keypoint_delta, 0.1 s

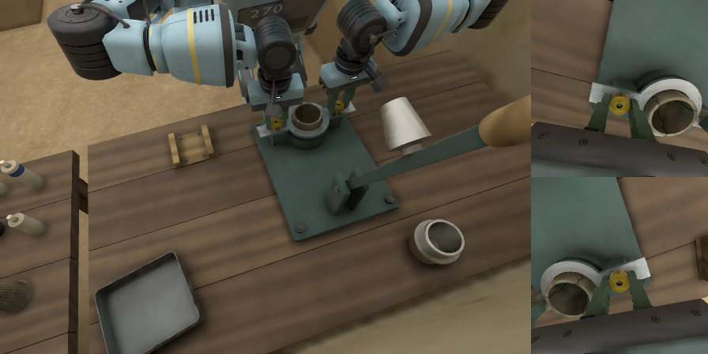R 6 527 437, 1 100 -1, -99 1 -16, 27. L 162 526 487, -1 100 1, -94 0 -35, 29. Base. Camera 602, -3 88 48, 100 4 0

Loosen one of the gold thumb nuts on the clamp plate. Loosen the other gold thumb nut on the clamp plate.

R499500501469501503530500493 L499500500535500502470500498 B500500500
